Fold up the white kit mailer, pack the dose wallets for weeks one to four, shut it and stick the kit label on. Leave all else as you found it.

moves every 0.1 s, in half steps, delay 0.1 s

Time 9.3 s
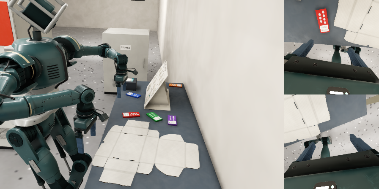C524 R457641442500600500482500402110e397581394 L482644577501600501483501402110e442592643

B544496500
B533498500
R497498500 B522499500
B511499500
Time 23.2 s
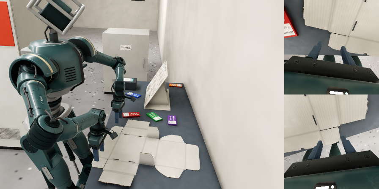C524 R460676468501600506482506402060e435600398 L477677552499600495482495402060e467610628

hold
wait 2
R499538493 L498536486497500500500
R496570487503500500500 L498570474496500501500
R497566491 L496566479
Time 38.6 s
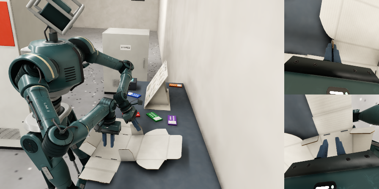C524 R472668476500600500402500517024e440615408 L509678529553584489482499402002e482611607

R547506492
R548510493500502500500
R544514494
R538516494
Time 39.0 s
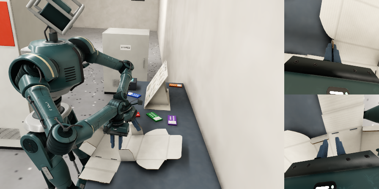C524 R481669474500600500402500518024e443614410 L509678529553584489482499402002e482611607

R534520493
R529524492
R517522495 L500502494500504497500
hold
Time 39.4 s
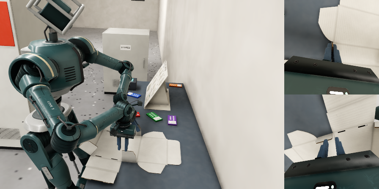C524 R488671473500600500402500518022e445614412 L509680530552585492484500401004e482611606

hold
R504496499
R503474500501496501500 L504500493
R501470510501476501500 L513500493
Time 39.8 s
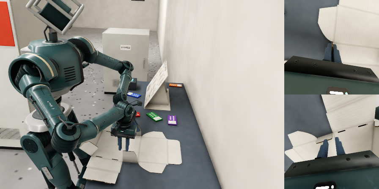C524 R489670473500600499402500518024e445613412 L509680530552585492484500401004e482612606

R495482518500456500500 L526500498
R494496522500448500500 L543500493
R496500523500448500500 L557500490
R496500523500446500500 L565500488
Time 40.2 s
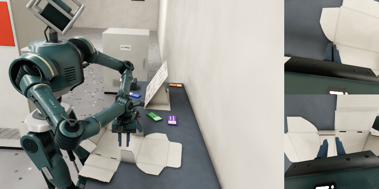C524 R489666476500600500400500492024e448611413 L514680529552585490482500402002e483611605

R496502523500446500540 L567500487
R495506521501446501540 L563500488
R497510520501446501540 L557498490
R497512520500448500538 L541500494
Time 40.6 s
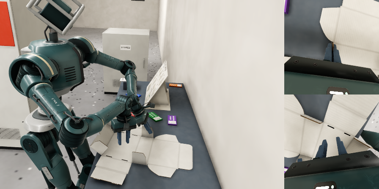C524 R488667481500600500412500453034e451610416 L528680526552585491482500402002e486609601

R495514518500448500500 L524500497500500500524
R497514517500446500500 L511500498
R497516517500446500500 L504500499501500501500
R498516516500446500500 L499500501505500520500
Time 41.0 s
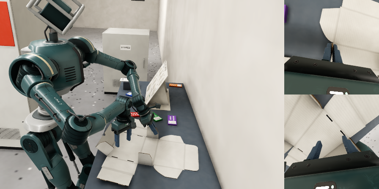C524 R487669485500600500437500422070e453609418 L534679525552585491482500402012e487608598

R498516518500448500500 L494498503509500541500
R496520523500452500500 L494494503510500554500
R496522523500458500500 L493496501511500556500
R495516515501474501500 L493496501510500554500
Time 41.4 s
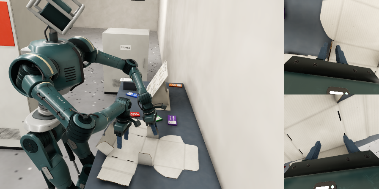C524 R486673489500600500471500404072e456609421 L533679525529596495482501402026e490604594

L493496501510500554500
L493494501510500554500
L493496501508500550500
L496498501506500533500
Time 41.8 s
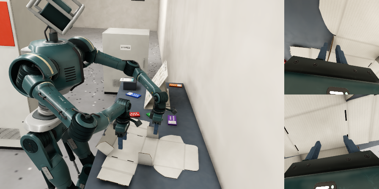C524 R486675491500600500482500402072e457610423 L532678526494600501482500402026e492604580

hold
hold
hold
L500500500
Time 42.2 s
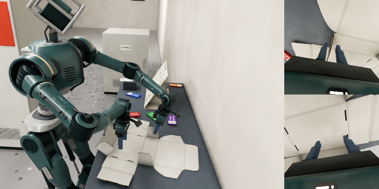C524 R486675491500600500482500402072e457610423 L531677526474597505482500402026e492604572

hold
R499516501
R493550501500502500500
R491568503 L499500501500500500488
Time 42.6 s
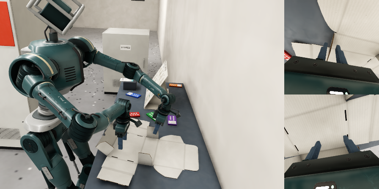C524 R486676491500600500482500402072e456610423 L531677526475597505482500402026e492604572

R496558501 L494500503500502500500
R500538500 L489500502
R499528499 L487502504
R499520499499500499500 L490502504500502500486
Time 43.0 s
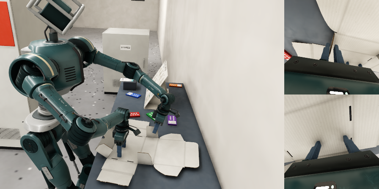C524 R485688491499600500481500402071e455616425 L530677526475597505481500402014e492604574

hold
R499520499 L500502500
hold
hold
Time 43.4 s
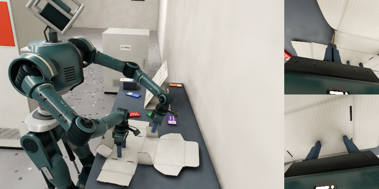C524 R485688491500600501481501402071e455616425 L528677526475597505481500402003e492604575

hold
L498500504500500497500
L490494504499500487500
L480490505498500477500
L471486508495502474500
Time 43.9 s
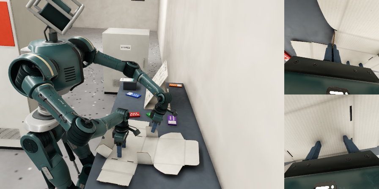C524 R485688491500600501481501402071e455616425 L527677526480598504481500402002e492604580

L466486507494502473500
L462488506495502472500
L460492504495502472500
L459496503492504471500
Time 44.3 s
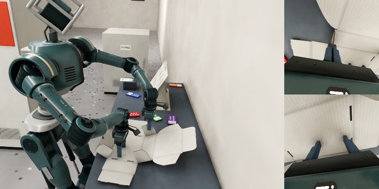C524 R485688492500600501483501402071e455616425 L523675528501600500482500402003e491601594

L456502503492504471500
L455508501494504470500
L456514503495504472500
L458520501494504473500
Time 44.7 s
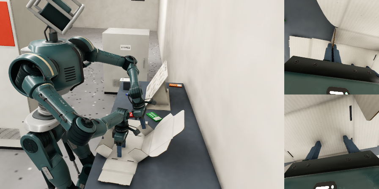C524 R484688492500600501483501401071e455616425 L516674529526596496483500402003e487602603

L462524500495504474500
L467526500496504479500
L475524499496504484500
L483520497
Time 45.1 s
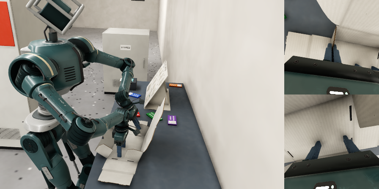C524 R484688492500600501483501401071e455616425 L510677531549587492482501402003e484607606

R502508493 L490518495
R502482493
R503454494499516501460 L496512496
R506438497500540500460
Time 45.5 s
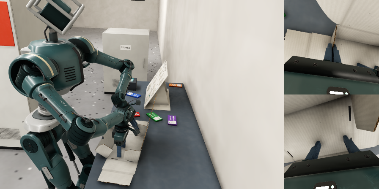C524 R484688491500600500482500402072e455615424 L507679531554584491482501402003e483609607

R504440493500558500460
R503440489500566500463
R498442486500566500500
R491444484500566500500
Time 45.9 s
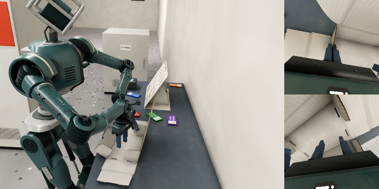C524 R485674489500600500447500415043e455612421 L507679531553584490481501402002e483609607

R486446483500566500500
R484448480499566501500
R477456478499564501500
R465466475500564500500
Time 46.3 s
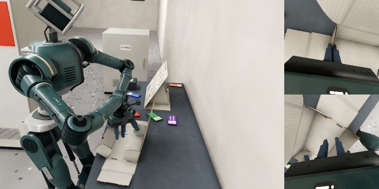C524 R482662486500600500413500450024e453609417 L507679531553584490482501402002e483609607

R456482473500566500500
R450496473500566500500
R448516474499558501500
R453542479499544501500
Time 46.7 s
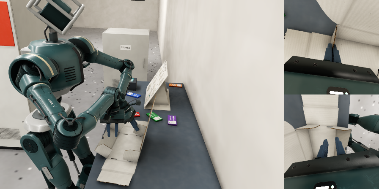C524 R473657480500600500400500497024e446610411 L507679531553584490482501402002e483609607

R464550485500528500500
R482530492500512500500
R496508498
hold
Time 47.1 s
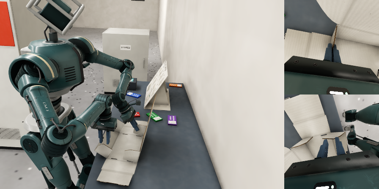C524 R466664477500600500402500520024e439614407 L507679531553584490482501402002e483609607

hold
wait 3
R503500500
hold
hold
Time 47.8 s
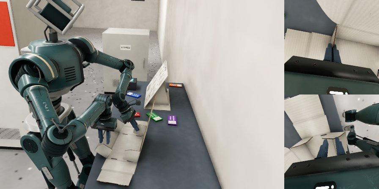C524 R466664477500600500402500519024e439614407 L507679531553584490481501402002e483609606

hold
R496518498500498500500
R494530500
R513522496500498500500
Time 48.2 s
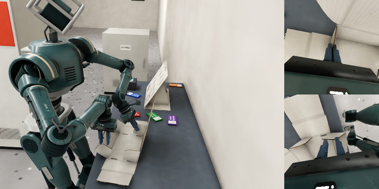C524 R465667477500600500402500518024e439614407 L507679531553584490481501402002e483609606

R534508493
R548508490
R550514489
R548520490
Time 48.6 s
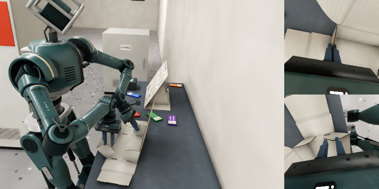C524 R472666476500600500402500518024e440614408 L507679531554584490481501402002e483609606

R547522492
R543526493
R541528494
R534528495
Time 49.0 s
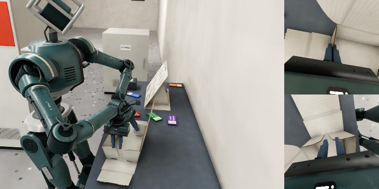C524 R482669474500600500402500518023e443613410 L507679531554584490481501402002e483609606

R526526498
R513518499
R509514497
hold
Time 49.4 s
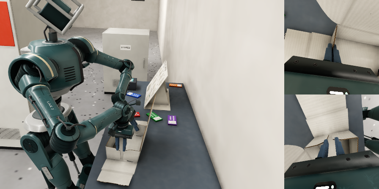C524 R485671474500600500402500517021e444614412 L507679531554584490481501402002e483609606

hold
hold
L497508497498502504522
hold
hold
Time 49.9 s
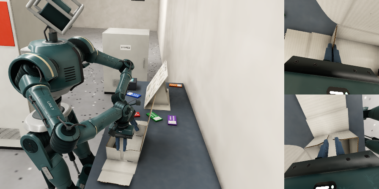C524 R486671474500600500402500517021e445614412 L507679531554584490481501402002e483609607

L503502500501500501500
hold
hold
L500504500
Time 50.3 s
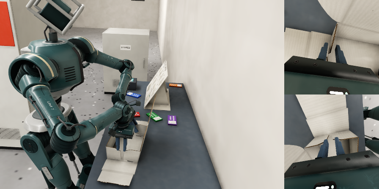C524 R486671474500600500402500518022e445614412 L507680530552585490481500402024e483609606

L487514507501498504500
L476524512501498507490
L479522506500498506500
L492512500500498503476
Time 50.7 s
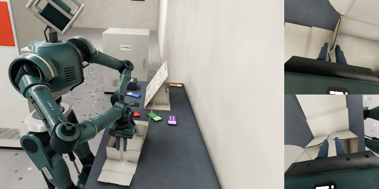C524 R486671474500600500402500518022e445614412 L503683532550586491482500402020e482611607

hold
hold
hold
R502508496
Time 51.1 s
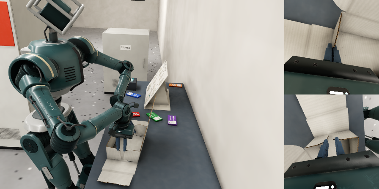C524 R486671474500600500402500518022e445614412 L503684532549587492483500401003e482612606

R496476484500494500500
R490444471501482501540
R485446467501462501540
R483470464500444500540
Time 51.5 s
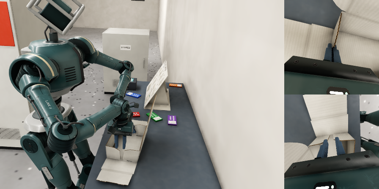C524 R485664470500600500400500508028e443611409 L503684532549587492483500402003e482611607

R480488461499434501540
R481492460499434501500
R484496460501434501500
R489500459501432501500
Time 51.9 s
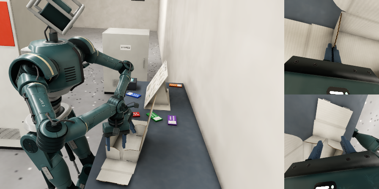C524 R481661462500600500408500461064e438605402 L503684532549587492483500402003e482611607

R490508457500432500500
R493514457500432500500
R496516457500432500500
R497518459500434500500
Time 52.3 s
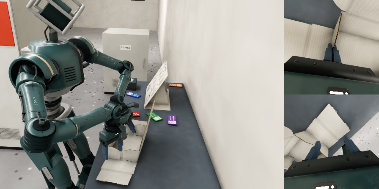C524 R479663453500600500438500421072e431601396 L503684532549587492483500402003e482611607

R498520460500434500500
R498518463499438501500
R498510477499460501500
R499504490
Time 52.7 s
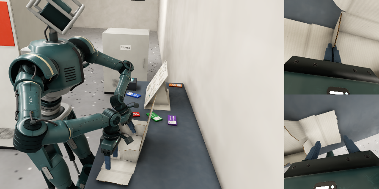C524 R478667445500600500480500402072e426599393 L503684532549587492483500402003e482611607

hold
hold
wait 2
R500500503
hold
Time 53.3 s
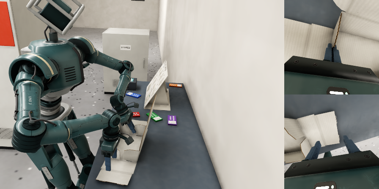C524 R478667444500600500482500402072e425599393 L503684532549587492483500402003e482611607

R499500501
hold
hold
hold
R503532497499502476500
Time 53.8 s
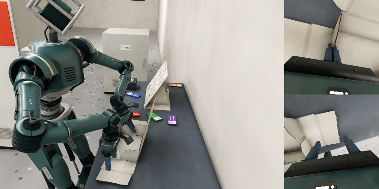C524 R478667444500600500482500402072e425599393 L503684532549587492483500402003e482611607

R503564494496502452500
R500574494496502443500
R501566499498502445500
R498558504498500463500
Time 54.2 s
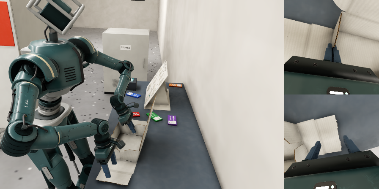C524 R478677444527596497481503402072e417602391 L503684532549587492483500402003e482611607

R498546510
R504528519 L500502500
R505510523
R504488521494500500500
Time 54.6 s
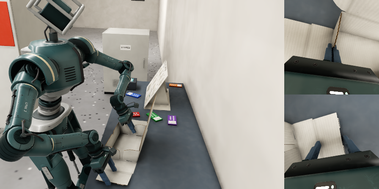C524 R479687446542591496481505402072e414608393 L503684532549586492483500402003e482611607

R502470517490500501493
R504460516
R504462516499498501483
R504468519
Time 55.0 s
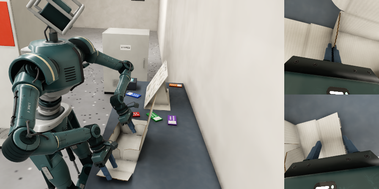C524 R479682448541591491480499402067e417608394 L503684532549587492483501401003e482611607

R506472524503500500480
R505482526
R505492531504498499478
R505500531
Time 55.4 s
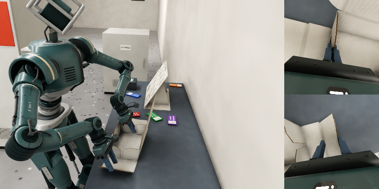C524 R480676451541591490480499402040e420608394 L503684533550587492483501401004e482611607

R506502527503498500469
R504504519
hold
R500506503500500500500
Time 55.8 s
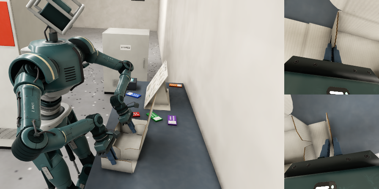C524 R481675456541591492481500402008e423610396 L503684532550586492483500401004e482611607

hold
hold
hold
R501476504493500501500
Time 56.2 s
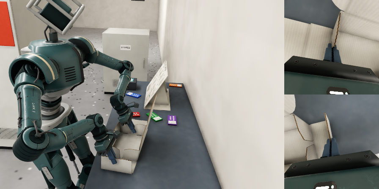C524 R481676456541591492481500402003e423610397 L503683532550586492483501402003e482611607

R502448511489500502500e536490512
R507434531484500504500
R510436551483500502500
R513444570486498502500
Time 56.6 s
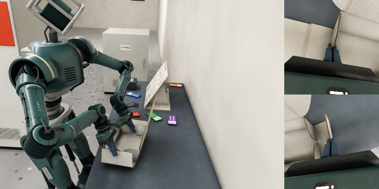C524 R481666460539590482480489403002e430609399 L503683532550586492483501402003e482611607

R516456578486498502500e601490575
R516476578487498501500e599472577
R513490570492498500500e580468570
R509500544497498500500e543482542
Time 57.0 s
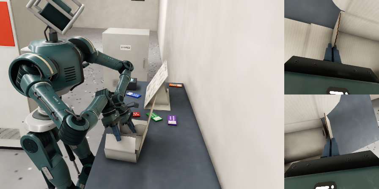C524 R484657475537588470481476405003e452608415 L503683532550586492483501402003e482611607

R502506514501498499517e511492509
R499500487e496480481
R495490466507498502500e483462458
R495468436521500508500e442448409
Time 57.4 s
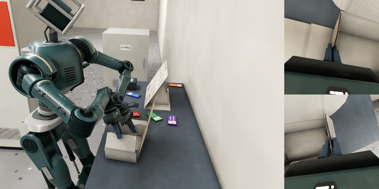C524 R485657477537588469481475405012e457604420 L503683532550586492483500402003e482611607

R490458411536500518500e388450372
R488476393545498521500e348464374
R485504388545498521510
R485532393545500521500
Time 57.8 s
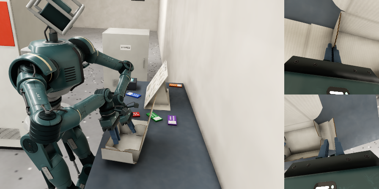C524 R483650460527596490484495401020e436594397 L503683532550586492483500402003e482611607

R487552408545500521500
R493580443545498521500
R498600483545498518512
R505582528549498509500
